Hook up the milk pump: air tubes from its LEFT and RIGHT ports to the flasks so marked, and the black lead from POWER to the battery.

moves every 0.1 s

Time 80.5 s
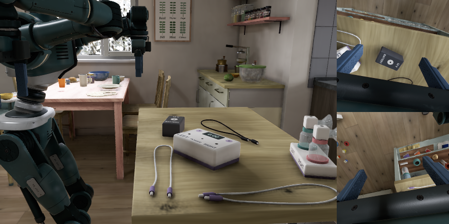C514 R421535404500600501496499600110e459488468 L475536536500600500497500600110e457488609

hold
B502500505
B506499517
B512498534
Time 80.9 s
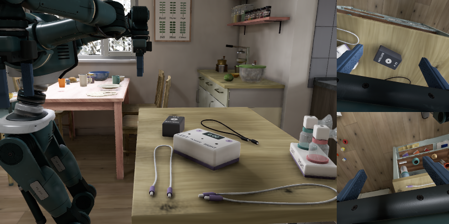C514 R427535406500600501493499600110e462488469 L476536539500600500493500600110e457488610

B517498549
B521498560
B524498566
B525498568
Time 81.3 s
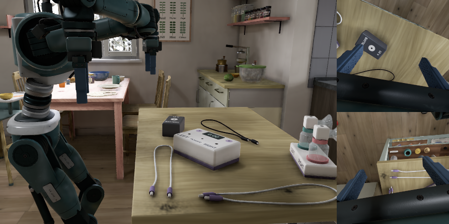C514 R456535416500600501478499597110e482488486 L484536555500600500478500598110e453488623

B523498565
B520498559
B516498547
B511499531
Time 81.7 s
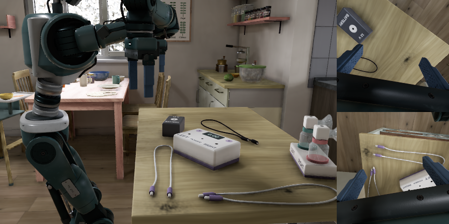C514 R486535433500600500461500592110e499488506 L489536575500600500461500592110e447488636

B505500514
hold
hold
hold
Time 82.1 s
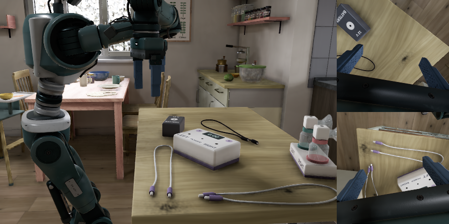C514 R490535435500600501459499591110e501488509 L489536577500600500459500591110e445488638

hold
hold
hold
R507503507498495503496
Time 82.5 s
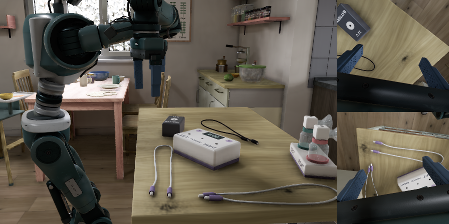C514 R490535436500600500458500591110e501488509 L490536577500600500459500591110e446488638

R515505513496489507490
R521507514494483511500
R523508511491479513494
R522510506489477513500
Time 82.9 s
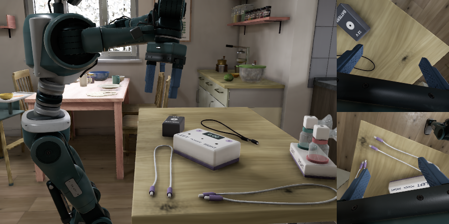C514 R499539441485598487435500576094e500496520 L490536577500600500459500591110e446488638

R520511500488476513495
R517514493487476512500
R515517488486476510494
R513522483485475509500
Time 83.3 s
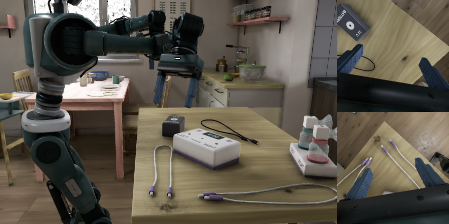C514 R505544438478591465415500552083e498509529 L490536577500600500459500591110e446488638

R510527479484475507496
R506536474484476506500
R502544471484478504497
R497547471487483502500
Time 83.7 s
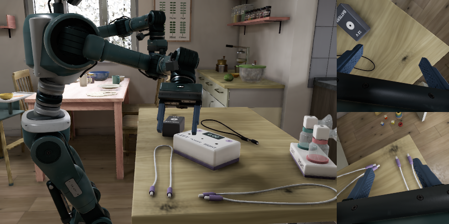C514 R508559428488578438402500519076e492527533 L490536577500600500459500591110e445488638

R494544475491488501500
R493535481494492500500
R495524488497495500500
R497512494e498506497
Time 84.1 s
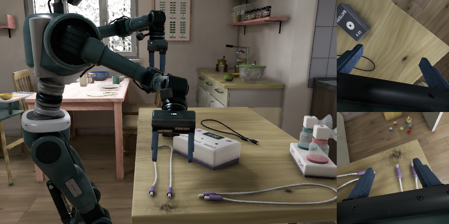C514 R505575419496571430400500506076e488539530 L490536577500600500459500591110e445488638

R499504498e500501499
Re500499501
hold
R500502500499500500468
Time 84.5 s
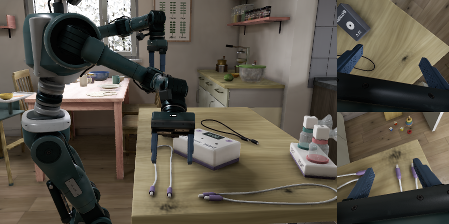C514 R505576419496571430400500506076e488539530 L490536577500600500459500591110e446488638

R499516499
R498529498500500500460
R498533497500500500463
R498528498e494512497
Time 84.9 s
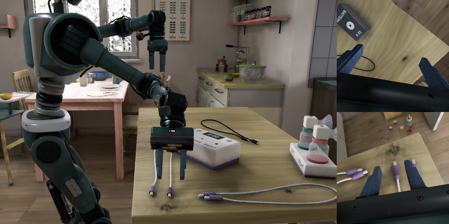C514 R504587418496570429400500506040e485545529 L490536577500600500459500591110e446488638

R498517499e497506499
hold
R500500500
hold
R500500500
R500502500
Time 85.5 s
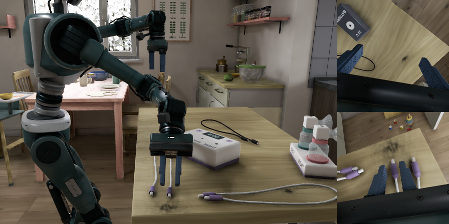C514 R504590417496570429400500506026e484546529 L490536577500600500459500591110e445488638

R500505500
R500506499
R500506499
R500506500
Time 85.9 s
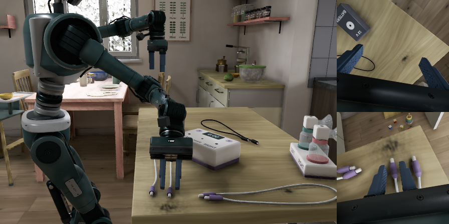C514 R504592417496570429400500506026e484548528 L490536577500600500459500591110e445488638

R500506500
R500506500
R500506500
R500506500
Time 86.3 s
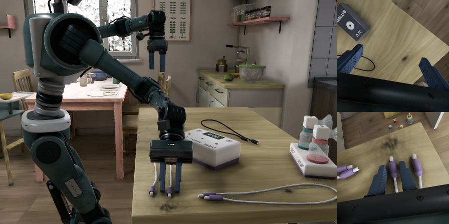C514 R504594417496570429400500506026e483549528 L490536577500600500459500591110e445488638

R500500500
hold
hold
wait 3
R500500500500500500474
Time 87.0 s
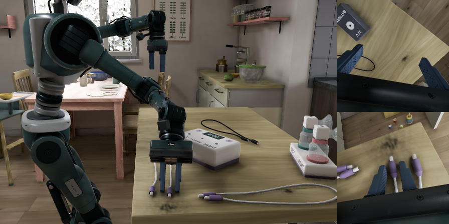C514 R504594417496570429400500506026e483549528 L490536577500600500459500591110e445488638

hold
hold
hold
hold
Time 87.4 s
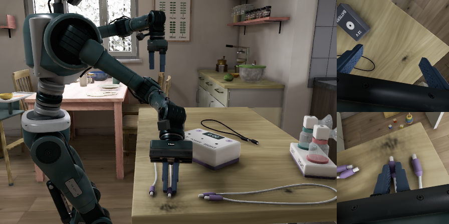C514 R504594417496570429400500506011e483549528 L490536577500600500459500591110e445488638

R500488500
R499472500
R499466500500500499500
R499471500
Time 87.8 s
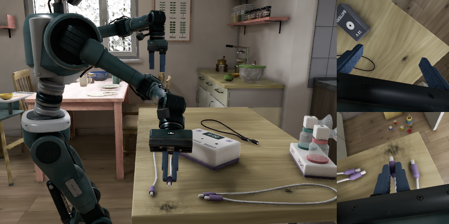C514 R503585417497571429400501505012e485545529 L490536577500600500459500591110e446488638

R500483499
R500493499
hold
hold
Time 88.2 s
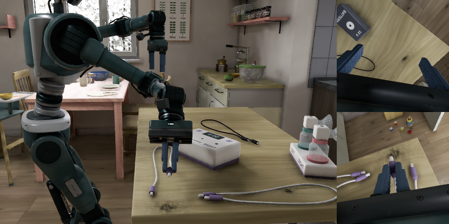C514 R503581417497570429400501505012e486544529 L490536577500600500459500591110e446488638

R500489506506504500500
R501478512513508499500e521466496
R503471521519513497500
R505471529523516495500
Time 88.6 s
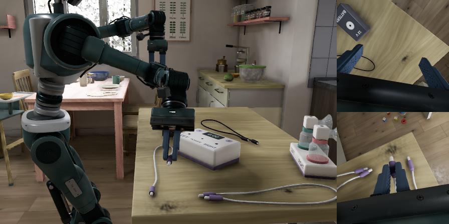C514 R504575421492579439401501513012e493532528 L490536577500600500459500591110e446489638

R507473534526518494500
R508478538526518492500
R510484540526518490500
R511488541525518488500
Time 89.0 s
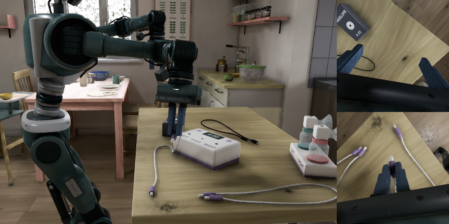C514 R508563438491597479409501542012e499511524 L490536577500600500459500591110e446488638

R512491542524518486500
R513493542523518485500
R515496542522517484500
R516499542521518482500
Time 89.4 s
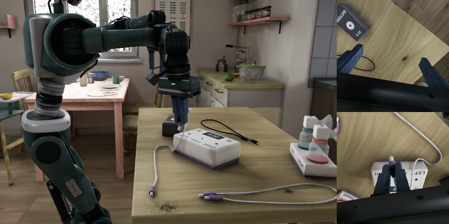C514 R513560457512598513424501565012e499498524 L490536577500600500459500591110e446488638

R516503541519518481500e494474506
R516506539518517479500e494477508
R515510536516517479500
R513513531514515480500
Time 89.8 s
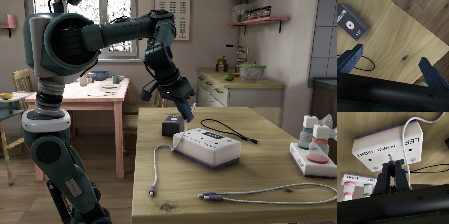C514 R520562473546584531444500583012e497489527 L490536577500600500459500591110e446488638

R510514522510512485500
R507514513506508489500
R503509506502504494500
hold
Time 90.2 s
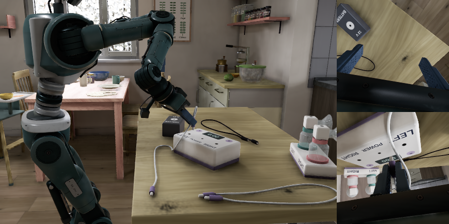C514 R523568480563571531455500590011e497490527 L490536577500600500459500591110e446488638

R500500500500500500500
hold
hold
hold
R496504508
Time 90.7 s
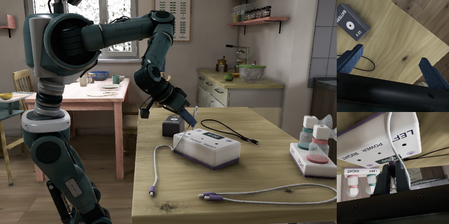C514 R523568480563571531456500590011e497490527 L490536577500600500459500591110e446488638

R493508515
R492509517
R493507514
R496504508
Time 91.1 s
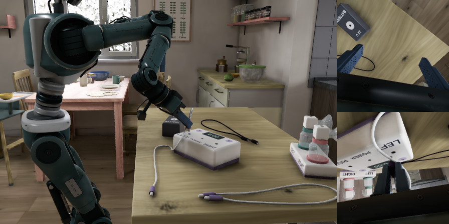C514 R520571486563571531456500590011e495492532 L490536577500600500459500591110e445488638

hold
hold
R500501500
R500503500
R501505501e501501497
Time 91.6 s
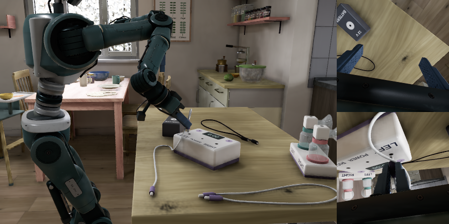C514 R519572487563571531456500590011e495492532 L490536577500600500459500591110e446488638

R501505501
R502504501
R504504502
R504504502
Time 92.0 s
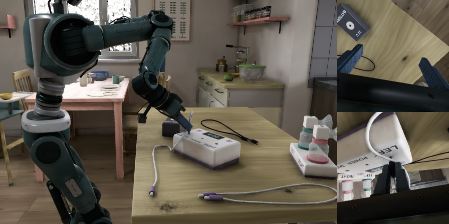C514 R520574487563571531456500590011e495493532 L490536577500600500459500591110e446489638

R501504501
R500506500
R499507500500500501500
R499507500500500502500
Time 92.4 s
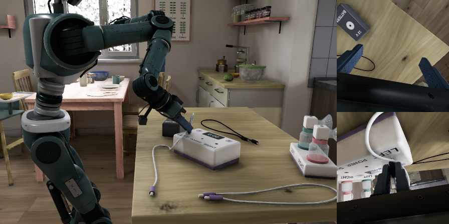C514 R520575488564571531456500590012e496494532 L490536577500600500459500591110e446488638

R499508501500500503500
R499510501500500504500
R498511501499500504500
R498512501499500504500
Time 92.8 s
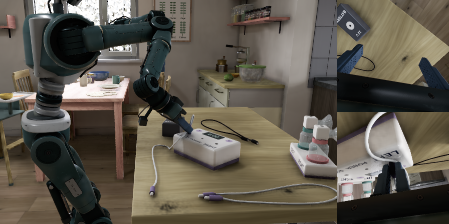C514 R521576488562572531456500590012e496495532 L489536577500600500459500591110e446489638

R498512501
R498514501499500505500
R497516501
R497518501499499506500
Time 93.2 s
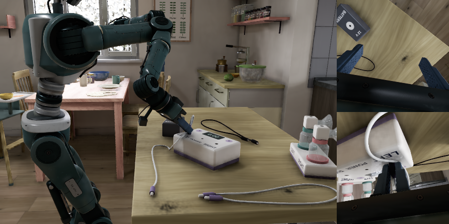C514 R520576488563572531456500590012e495495533 L489536578500600500459500591110e446489638

R497521501
R502502499500500500500
hold
hold
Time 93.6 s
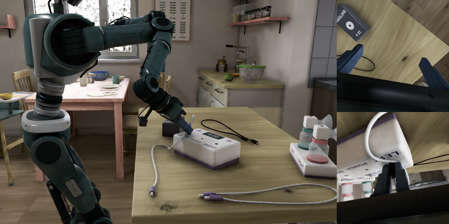C514 R521577488563571531456499590011e496495532 L490536577500600500459500591110e445489638

hold
hold
hold
R501499499
R501497499
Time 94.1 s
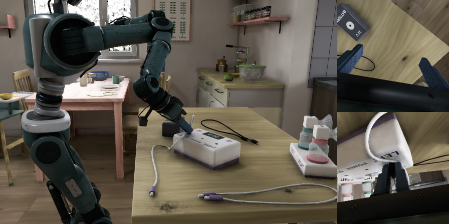C514 R521576488562572531456499590011e495495533 L490536577500600500459500591110e445489638

R501496499
hold
hold
hold
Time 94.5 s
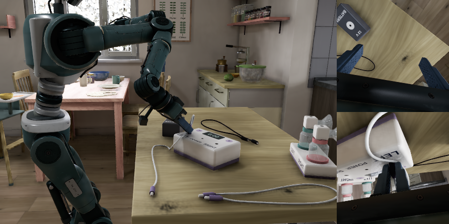C514 R521576488562572531456499590011e495495533 L490536577500600500459500591110e445489638

R501499500
R501501500500501499517
hold
hold
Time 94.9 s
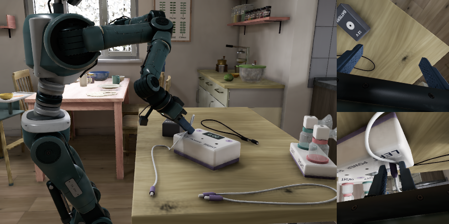C514 R521576488562572531456500590028e495495533 L490536577500600500459500591110e446488638

hold
R498499499
R491491495
R484483490499498502503
